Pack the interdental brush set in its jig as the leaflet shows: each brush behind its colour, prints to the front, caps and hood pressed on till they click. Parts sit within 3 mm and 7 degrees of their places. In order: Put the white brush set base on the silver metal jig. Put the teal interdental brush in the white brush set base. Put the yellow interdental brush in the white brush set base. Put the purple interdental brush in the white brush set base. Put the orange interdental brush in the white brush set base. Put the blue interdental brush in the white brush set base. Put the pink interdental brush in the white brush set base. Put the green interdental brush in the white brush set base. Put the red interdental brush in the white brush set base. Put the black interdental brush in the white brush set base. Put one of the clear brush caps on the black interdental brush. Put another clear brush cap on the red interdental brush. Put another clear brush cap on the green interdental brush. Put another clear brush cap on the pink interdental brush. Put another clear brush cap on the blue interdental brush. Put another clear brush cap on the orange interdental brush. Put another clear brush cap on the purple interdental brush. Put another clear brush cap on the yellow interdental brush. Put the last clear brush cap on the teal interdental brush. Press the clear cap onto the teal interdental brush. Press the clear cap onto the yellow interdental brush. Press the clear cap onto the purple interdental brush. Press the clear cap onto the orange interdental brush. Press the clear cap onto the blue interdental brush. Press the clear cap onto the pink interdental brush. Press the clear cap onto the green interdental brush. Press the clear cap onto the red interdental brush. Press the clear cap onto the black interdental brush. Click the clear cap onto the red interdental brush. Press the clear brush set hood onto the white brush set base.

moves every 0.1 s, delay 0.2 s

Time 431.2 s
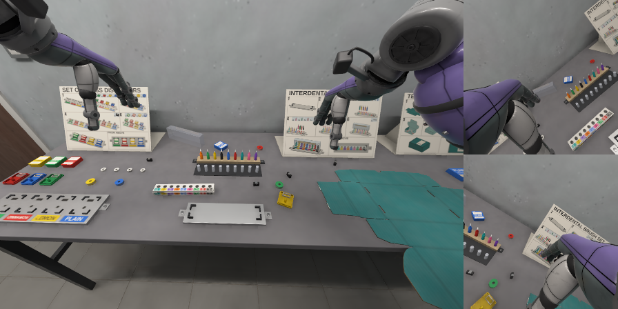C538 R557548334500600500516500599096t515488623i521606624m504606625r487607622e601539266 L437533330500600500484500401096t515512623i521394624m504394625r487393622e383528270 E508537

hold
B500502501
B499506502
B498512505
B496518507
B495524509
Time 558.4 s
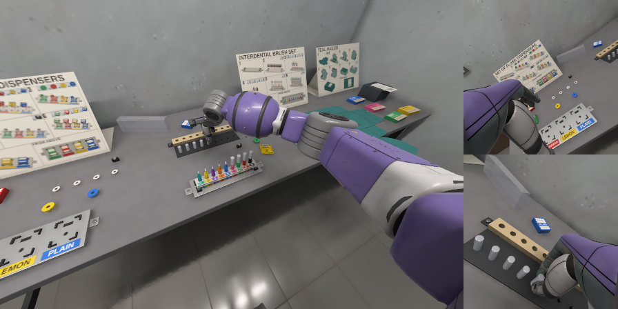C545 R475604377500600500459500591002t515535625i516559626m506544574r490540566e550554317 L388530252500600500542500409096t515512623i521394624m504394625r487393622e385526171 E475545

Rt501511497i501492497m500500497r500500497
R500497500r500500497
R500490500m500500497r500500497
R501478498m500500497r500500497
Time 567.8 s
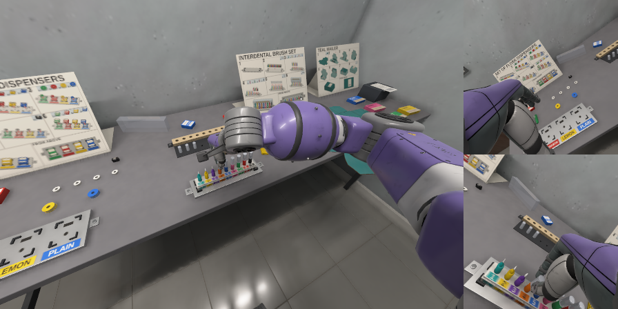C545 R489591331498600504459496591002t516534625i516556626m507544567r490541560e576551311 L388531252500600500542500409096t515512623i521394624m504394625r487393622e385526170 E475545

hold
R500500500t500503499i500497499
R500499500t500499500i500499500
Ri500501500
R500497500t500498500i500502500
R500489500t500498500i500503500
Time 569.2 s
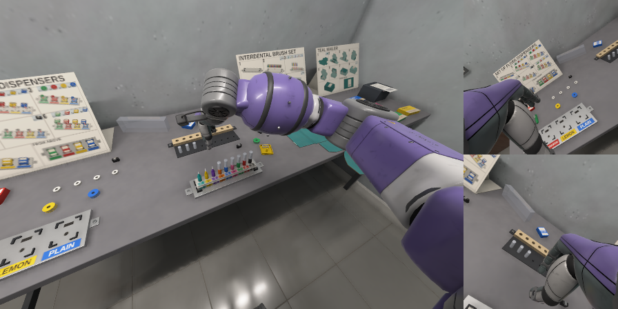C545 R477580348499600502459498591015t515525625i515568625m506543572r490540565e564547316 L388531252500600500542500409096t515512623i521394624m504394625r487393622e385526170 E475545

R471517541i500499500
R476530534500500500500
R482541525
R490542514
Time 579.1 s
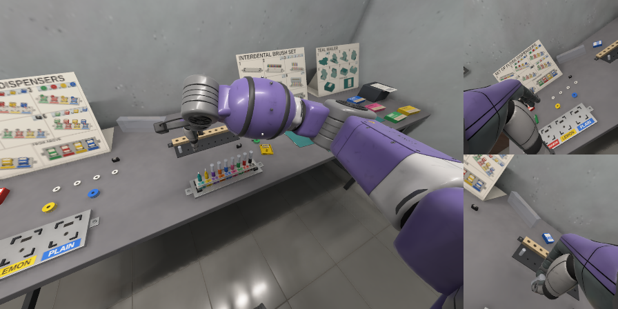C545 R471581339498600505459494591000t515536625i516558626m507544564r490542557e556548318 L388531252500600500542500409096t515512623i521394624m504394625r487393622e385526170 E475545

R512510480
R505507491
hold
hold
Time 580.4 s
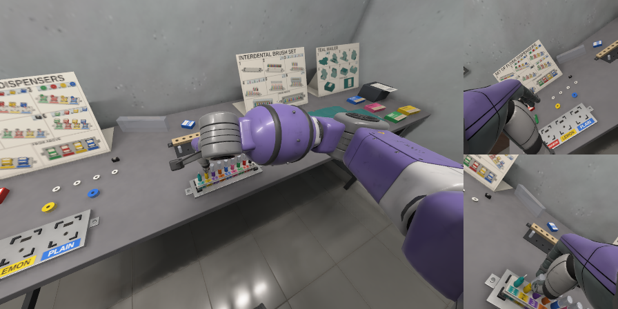C545 R478589326497600505460494591000t515536625i516558626m507545563r489542556e564554315 L388531252500600500542500409096t515512623i521394624m504394625r487393622e385526170 E475545

hold
hold
Rt500507498i501493497r500501500
R500499500t500502499i500498499r500501500
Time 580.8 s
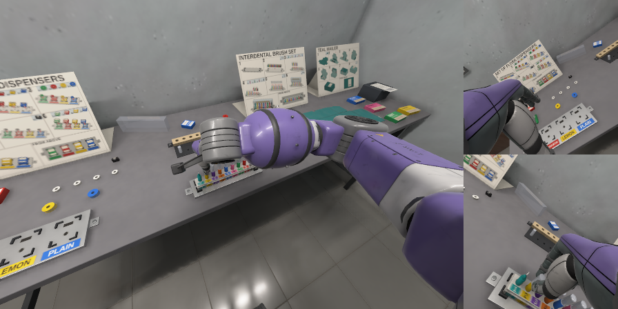C545 R478591326497600505460494591000t515536625i516558626m507545563r489542556e564555314 L388531252500600500542500409096t515512623i521394624m504394625r487393622e385526170 E475545

R500498500t500499500i500501500r500499500
R500496500t500499500i500501500r500499500
R500489500t500498500i500502500
R498482502t500498500i500502500
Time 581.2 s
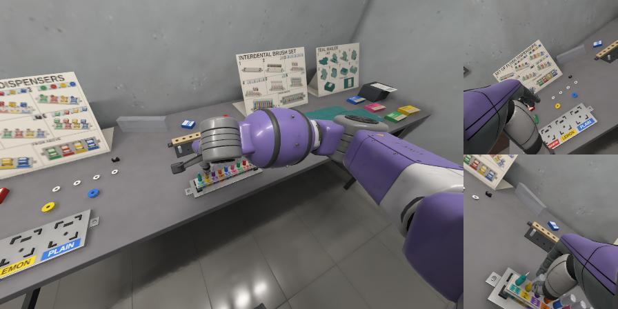C545 R479591326497600505460494591003t515534625i516559626m507545563r489542556e564554314 L388531252500600500542500409096t515512623i521394624m504394625r487393622e385526170 E475545

R490478512t500495500i499506500m500500502r500500501e490486506
R480478524t500493500i499508500m500497504r500499505e482484508
R471485535499500499500i499506500m499500505
R466494540498499499500m500498505r501499506
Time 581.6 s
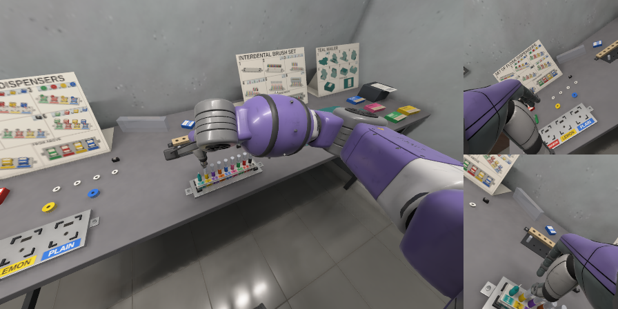C545 R476583330497600505460494591008t515531625i515563626m507544564r489542557e562551316 L388531252500600500542500409096t515512623i521394624m504394625r487393622e385526170 E475545

R464498543498499500500m500501507r501499505
R464501544499500500500
R464509543499500500500r500500502e463497500
R467517540499500500500m499500502r500500501e463498498
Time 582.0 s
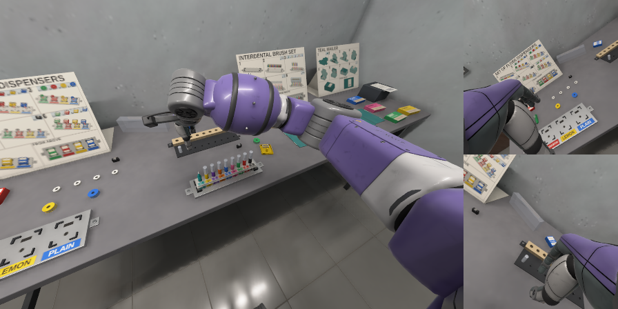C545 R462580347499600502459498591014t515526625i515568626m507543571r490540564e549548319 L388531252500600500542500409096t515512623i521394624m504394625r487393622e385526170 E475545

R473530533500500500500m499500501e468506495
R480541525500500500500
R489541513
R496536505
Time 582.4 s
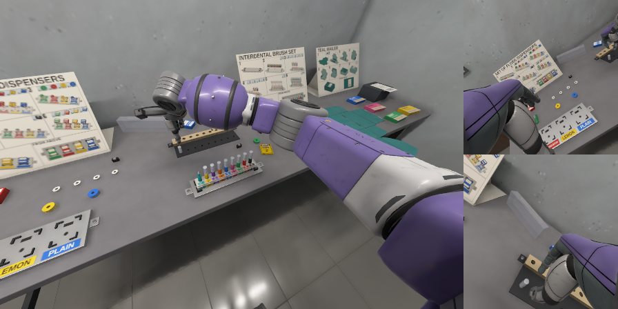C545 R449590362500600499459501591015t515526625i515568626m506543574r490540566e533547318 L388531252500600500542500409096t515512623i521394624m504394625r487393622e385526170 E475545

R499527501
R500518501
R500509500
hold
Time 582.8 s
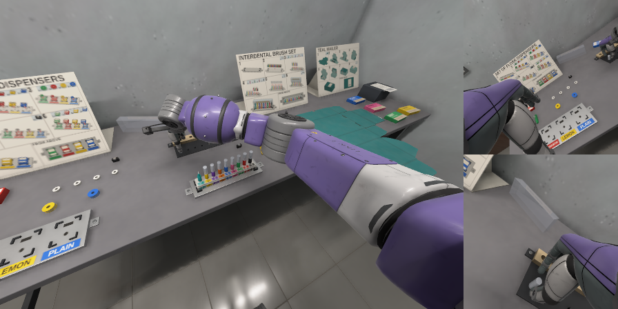C545 R447603365500600499459500591015t515526625i515568626m506543574r490540566e528554315 L388531252500600500542500409096t515512623i521394624m504394625r487393622e385526170 E475545

hold
hold
Rt500506500i500494500
R501501500
Rt500506500i501493500
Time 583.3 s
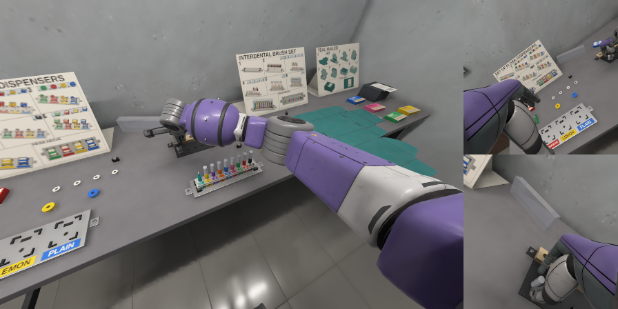C545 R447604365500600500459500591014t515526625i515568626m506543574r490540566e528555315 L388531252500600500542500409096t515512623i521394624m504394625r487393622e385526170 E475545

Rt500505500i501493500
Rt500505500i501493500
Rt500505500i501493500
Rt500503499i500496499
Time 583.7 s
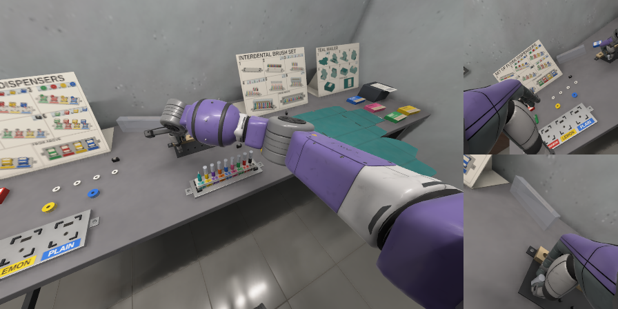C545 R447605365500600500459500591003t515534625i516559626m506543574r490540566e529555315 L388531252500600500542500409096t515512623i521394624m504394625r487393622e385526170 E475545

Rt501507498i501492497m500500499r500500499
Rt501510497i501490496m500500497r500500497
Rt501510497i501491497
R500496500t501512497i502490497m500500497r500500497
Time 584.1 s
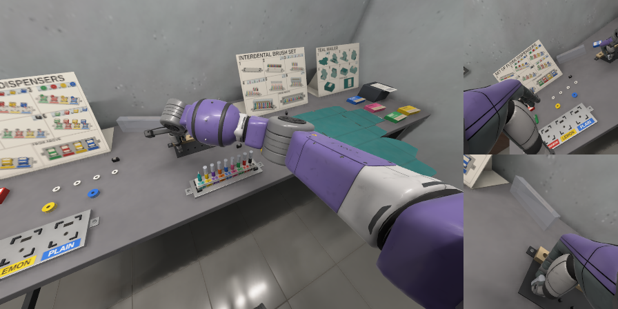C545 R447604365500600500459500591001t515534625i516557626m506543573r490540565e529555315 L388531252500600500542500409096t515512623i521394624m504394625r487393622e385526170 E475545

R500489500t501511497m500500497r500500497
R501478499m500500497
R502466497t501508497i501491497m501500497r500500497e505483506
R507459489t501506498i501494498m501500497r500501498e512479508
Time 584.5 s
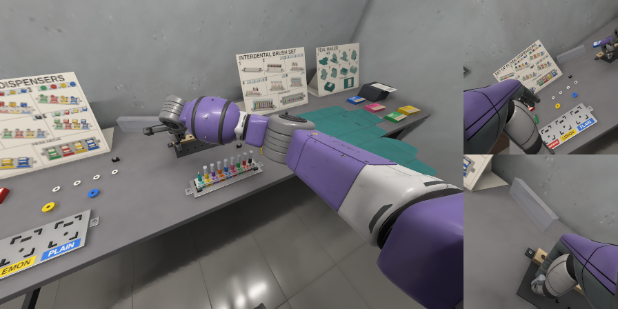C545 R447601365500600500459500591000t515535625i516557626m506544569r490540561e529554315 L388531252500600500542500409096t515512623i521394624m504394625r487393622e385526170 E475545

R515459477501500500500t501505498m500501498e523485507
R523466466i501494498e529491506
R528478458501500500500t501507498i500493498m500500501r500501501e534499503
R531491453501500500500t501508498m500500501e534503501
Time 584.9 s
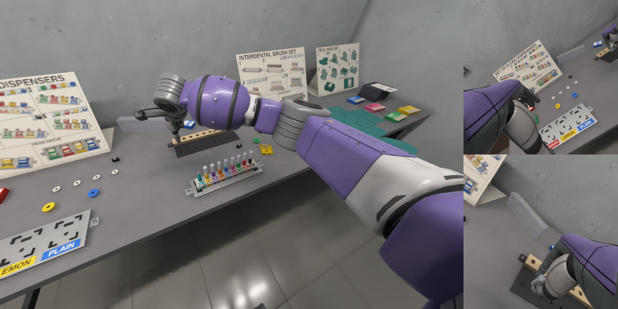C545 R452585358499600502459498591001t515535624i517557626m506544566r490541559e534548318 L388531252500600500542500409096t515512623i521394624m504394625r487393622e385526170 E475545

R532498452501500500500t501509498i501492498m500500499r499501500e532505499
R532501452501500500500t501510498i502490497r499501498e529505498
R530503455t501510497i502489496m500500498e524505497
R524507463m500500498r500501498e517506496
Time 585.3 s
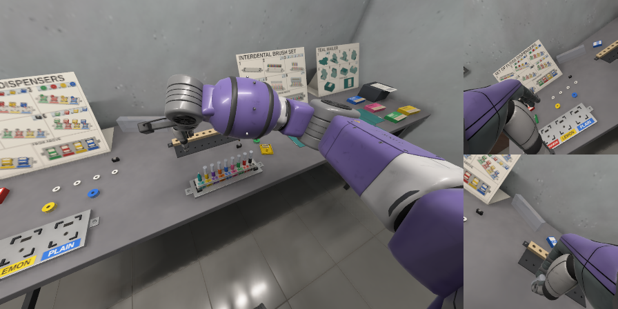C545 R464581338498600505459495591000t515535624i516557626m506544566r490542559e549548319 L388531252500600500542500409096t515512623i521394624m504394625r487393622e385526170 E475545

R516510476e512505497
R508509487m500501498r500500499e506505498
Rt501509498i501492498
Rt501506498i500495498m500500501r500499500
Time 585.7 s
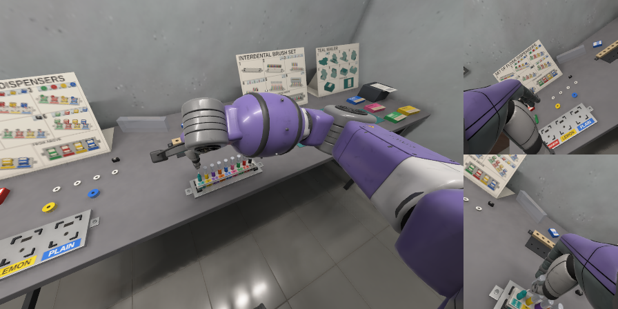C545 R473584325498600505459495591000t515535625i516556626m506545564r490543557e557550317 L388531252500600500542500409096t515512623i521394624m504394625r487393622e385526170 E475545

R500500500m500499503r500499502
Ri501494498r500499503
R500503500t501506499m500499503
R499507499
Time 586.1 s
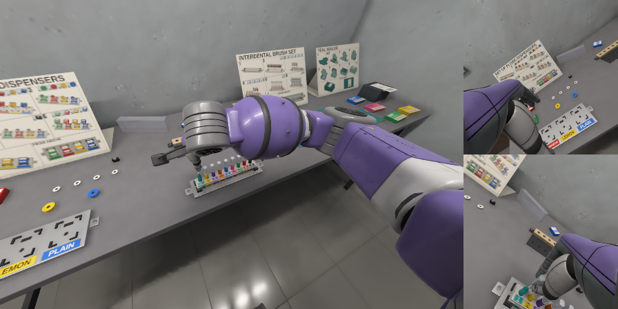C545 R473584324498600504459495591001t515535624i516557626m506544565r490542558e557551317 L388531252500600500542500409096t515512623i521394624m504394625r487393622e385526170 E475545

R498510499501500500500
R499511500
R500511500
R500510500
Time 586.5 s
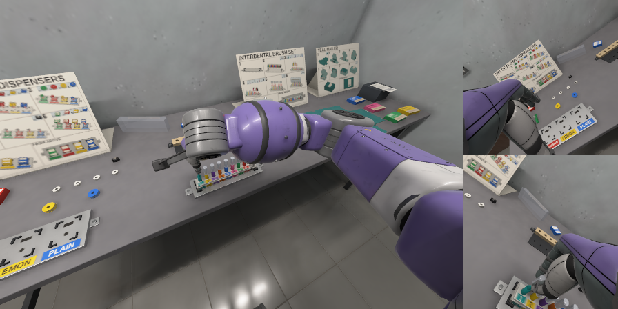C545 R473587324498600505459495591000t515535625i516557626m506544568r489542559e557553317 L388531252500600500542500409096t515512623i521394624m504394625r487393622e385526170 E475545

R500508500500500501500
R500505500
R500503500
hold
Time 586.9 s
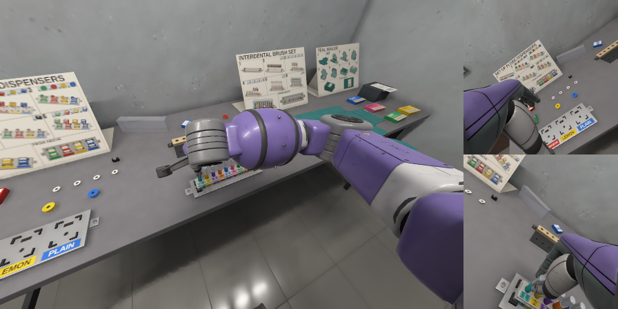C545 R473591324498600505459494591000t515535625i516557626m506544568r489542559e558555316 L388531252500600500542500409096t515512623i521394624m504394625r487393622e385526170 E475545

hold
hold
Rt501503499i500497499
R500499500t499500500i500499500
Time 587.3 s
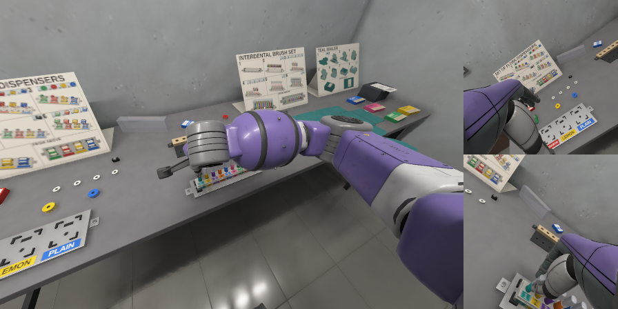C545 R473591324498600505459494591000t515535625i516557626m506544568r489542559e558555316 L388531252500600500542500409096t515512623i521394624m504394625r487393622e385526170 E475545

Rt500499500i500501500
R500497500t500498500i500502500
R500492500499500500500i500502500
R500486499499500499500t501497500i500503500
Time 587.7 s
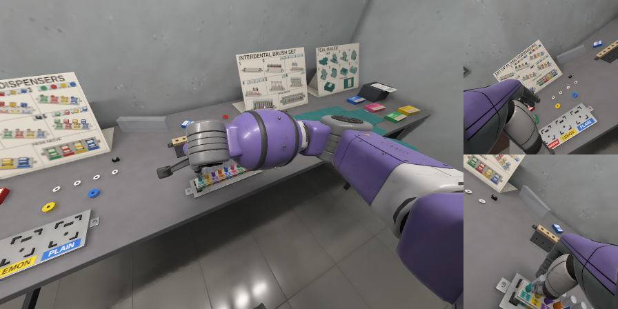C545 R473591324498600505459494591003t514533625i516558626m506544568r489542559e558555316 L388531252500600500542500409096t515512623i521394624m504394625r487393622e385526170 E475545

R503483494498501498500t500493500i499508500m500500502r500499502
R506484488497501498500t500489499i499513499r500499504e499490504
R507492486497500499500t500488499i499514499m500500502r500499505
R506500488498500499500m500500502
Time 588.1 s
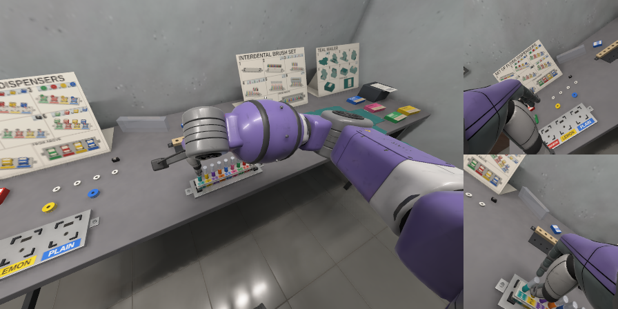C545 R474585322499600503459497591010t515529625i516563626m507544569r490541561e557553316 L388531252500600500542500409096t515512623i521394624m504394625r487393622e385526170 E475545

R503502493t500496500i500504500m500500502r500500503
Rm500500504
hold
hold
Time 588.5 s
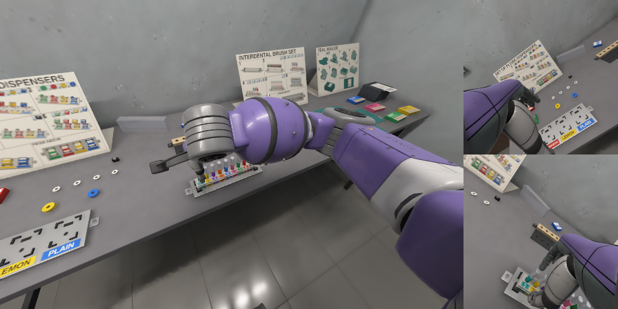C545 R476584318500600500459500591026t515519624i515575625m507544571r490541565e557552317 L388531252500600500542500409096t515512623i521394624m504394625r487393622e385526170 E475545

hold
R500505500
R501510499
R502513499
R504515498499500500500
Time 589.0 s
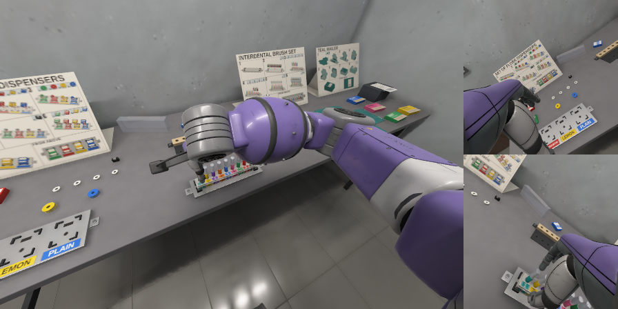C545 R476585318500600500459500591026t515519624i515575625m507544574r490541566e557552317 L388531252500600500542500409096t515512623i521394624m504394625r487393622e385526170 E475545

R505516497
R506517497
R505517497i500495501
R505515497
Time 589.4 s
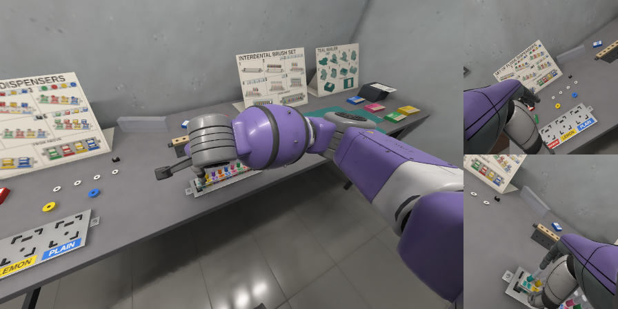C545 R476587318498600503459497591028t515519624i515578625m506544574r490541566e559554316 L388531252500600500542500409096t515512623i521394624m504394625r487393622e385526171 E475545

R501504500i501491500
R497492501i501492500
R496491501i501493500
Ri500497500
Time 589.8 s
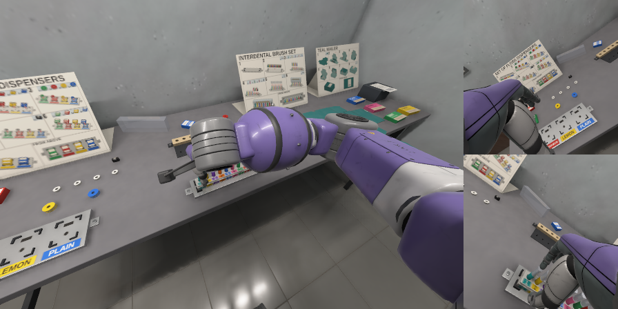C545 R477587317498600502459497591027t515519624i514577626m507544574r490541566e559554316 L388531252500600500542500409096t515512623i521394624m504394625r487393622e385526170 E475545

Ri500502500
Ri499504500
Ri500503500
R501500501
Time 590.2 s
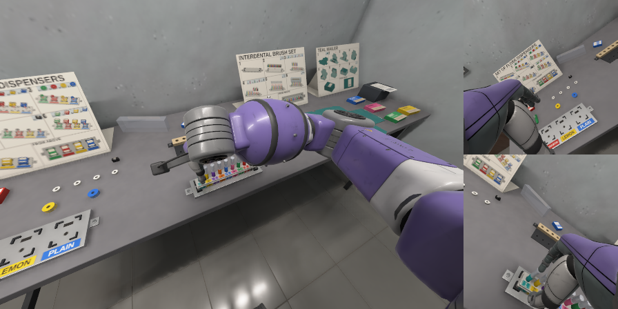C545 R476585317500600500459500591024t515519624i515571626m507544574r490541566e557553316 L388531252500600500542500409096t515512623i521394624m504394625r487393622e385526170 E475545

R509500505e512495499
R517501509
R515504507
R506507502
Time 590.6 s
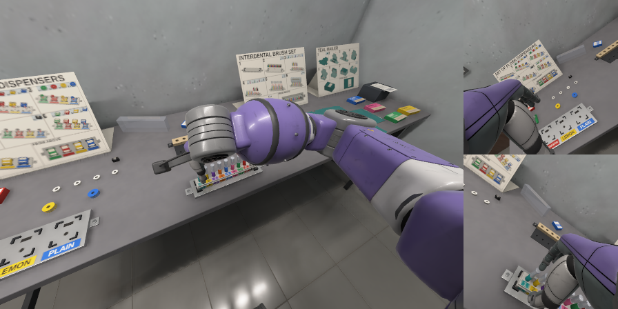C545 R477585318500600500459500591026t515519624i515574626m507544574r490541566e559552316 L388531252500600500542500409096t515512623i521394624m504394625r487393622e386526170 E475545

R502510499
R503514498
R505516497
R505517497
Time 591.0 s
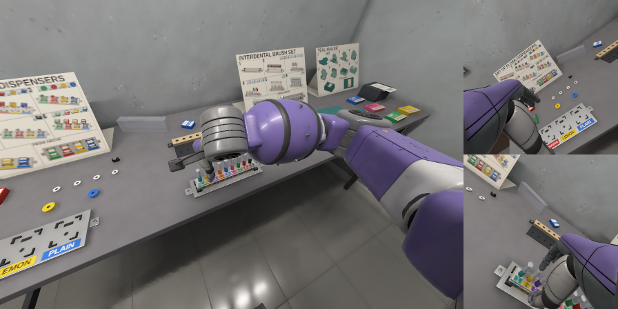C545 R481586320499600501459499591026t515519624i515575625m507544574r490541566e564552315 L388531252500600500542500409096t515512623i521394624m504394625r487393622e385526170 E475545

R505517497
R505516497
R502506499i500492500
R498496501i500490500
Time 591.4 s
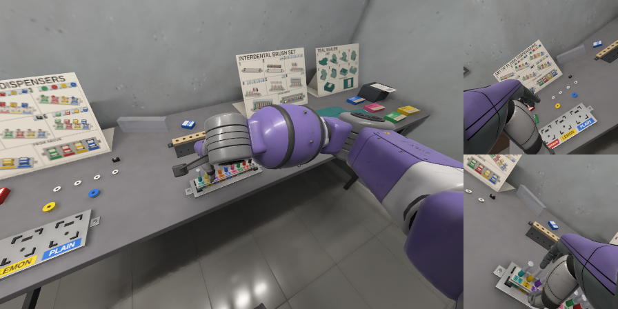C545 R482587320497600504459495591029t515519624i515581625m507544574r490541566e566553315 L388531252500600500542500409096t515512623i521394624m504394625r487393622e385526171 E475545

R497494502i500490500
hold
Ri500501500
R500499500i500503500
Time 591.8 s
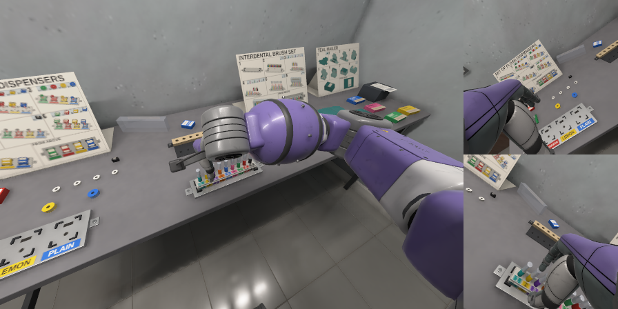C545 R481585320499600501459499591025t515519624i515572625m507544574r490541566e564552315 L388531252500600500542500409096t515512623i521394624m504394625r487393622e385526170 E475545

hold
Ri500502500
R500502500
R500506499
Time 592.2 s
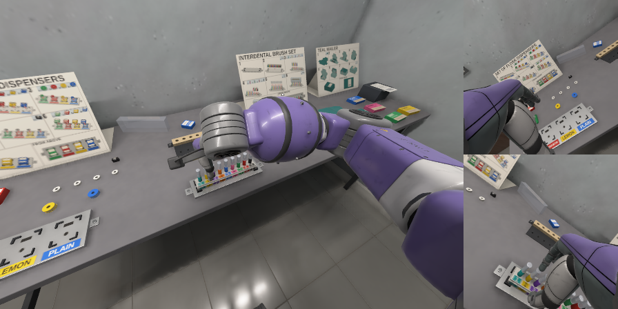C545 R481585320500600500459500591025t515519624i515574625m507544574r490541566e564552315 L388531252500600500542500409096t515512623i521394624m504394625r487393622e385526170 E475545

R501510499
R503515498
R504518497e507503498
R505517497e505503498
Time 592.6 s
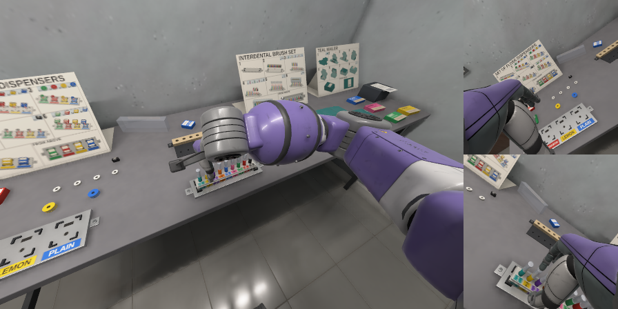C545 R481587320499600501460499591026t515519624i515576625m507544574r490541566e564553315 L388531252500600500542500409096t515512623i521394624m504394625r487393622e385526170 E475545

R504517498i501496501
Ri501494501
Ri501492501
Ri501490500
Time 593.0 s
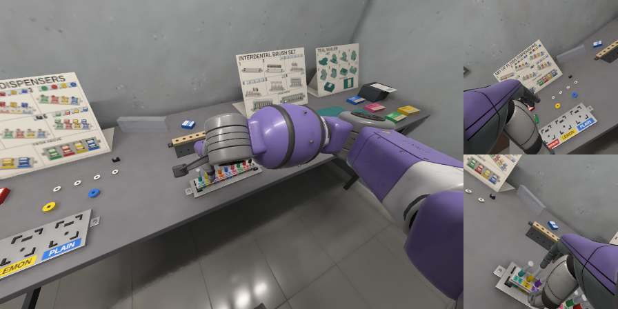C545 R481587320497600504459495591029t515519624i514581625m507544574r490541566e566553315 L388531252500600500542500409096t515512623i521394624m504394625r487393622e385526171 E475545

R504517497i501488500
R506519497i501487500
Ri502486500
R504519498i502484499
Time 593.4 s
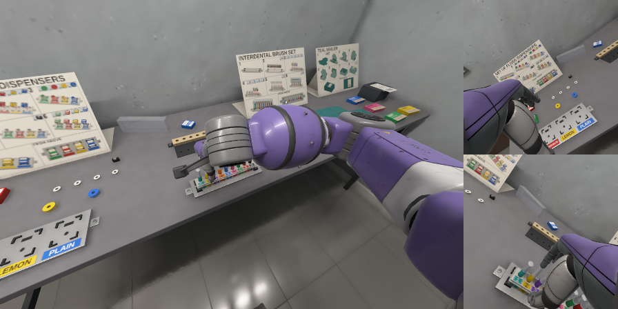C545 R482587320496600505459494591029t515519624i514581626m507544574r490541566e566553315 L388531252500600500542500409096t515512623i521394624m504394625r487393622e385526171 E475545

R502519499i502482499
R501519498i502480498
R502519496i502480498
R504519494i503481498
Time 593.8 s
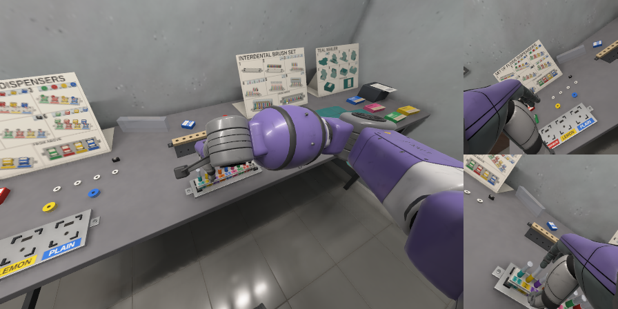C545 R481587321496600505460493591029t515519624i514581626m507544574r490541566e566553315 L388531252500600500542500409096t515512623i521394624m504394625r487393622e385526171 E475545

R502503498i500497500
R502499499i499509501
R500491502i498512501
R495479504i499510501
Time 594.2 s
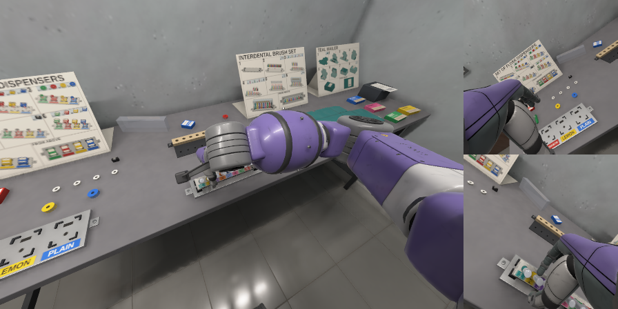C545 R483592319500600500459500591020t515519624i516563624m507544574r490541566e566554314 L388531252500600500542500409096t515512623i521394624m504394625r487393622e385526170 E475545

R494479503
R497489501
hold
hold
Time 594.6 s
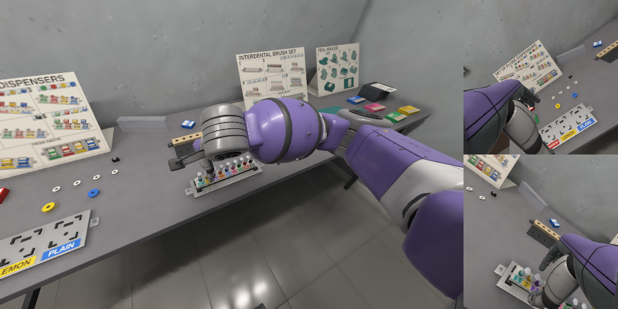C545 R481585320500600500459500591025t515519624i515574625m507544574r490541566e564552315 L388531252500600500542500409096t515512623i521394624m504394625r487393622e385526170 E475545

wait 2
R500504501
R500508501
R502513500
R503515498
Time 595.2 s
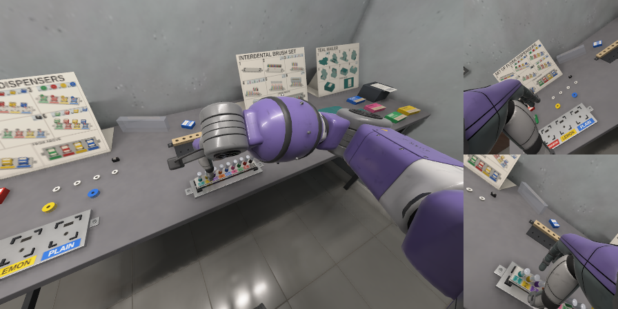C545 R481585320500600500459500591026t515519624i515574625m507544574r490541566e564552315 L388531252500600500542500409096t515512623i521394624m504394625r487393622e385526170 E475545

R503511498
hold
hold
hold
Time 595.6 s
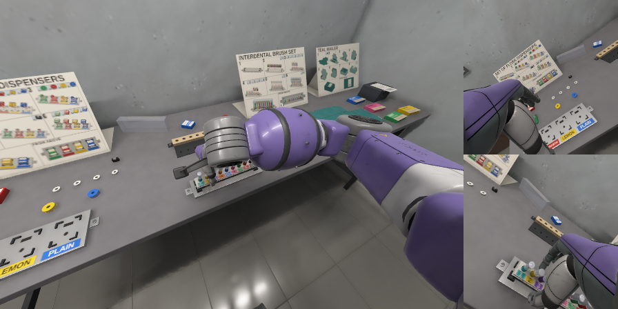C545 R482591319500600500459500591026t515519624i515574625m507544574r490541566e566554314 L388531252500600500542500409096t515512623i521394624m504394625r487393622e385526170 E475545

R498489501e497492503
R496479501e494487506
R497483501
hold
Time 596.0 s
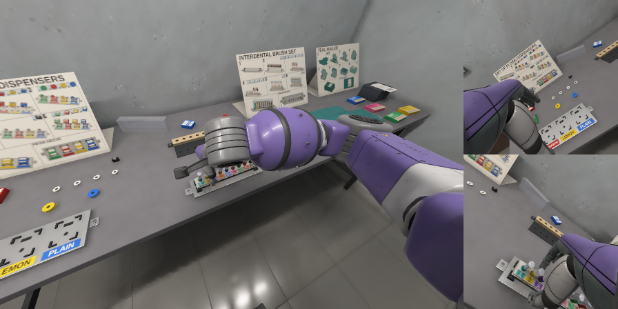C545 R482589319500600500459500591026t515519624i515575625m507544574r490541566e565553314 L388531252500600500542500409096t515512623i521394624m504394625r487393622e385526170 E475545

R500499500
hold
R500499501t500498500i500502500
R500494505t500492500i500508500
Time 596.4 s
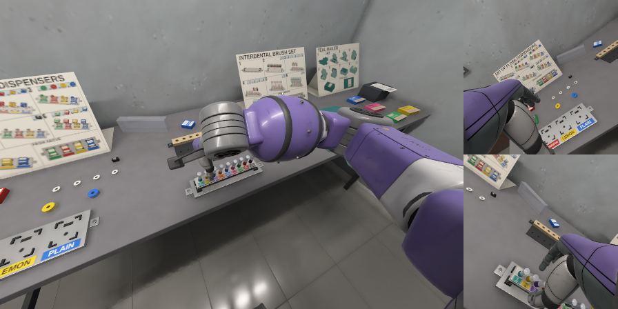C545 R481585320500600500459500591026t515519624i515575625m507544574r490541566e564551315 L388531252500600500542500409096t515512623i521394624m504394625r487393622e385526170 E475545

R502488512t500487500i500513500
R504489525t500487500i500513500
R506494537
R507498543
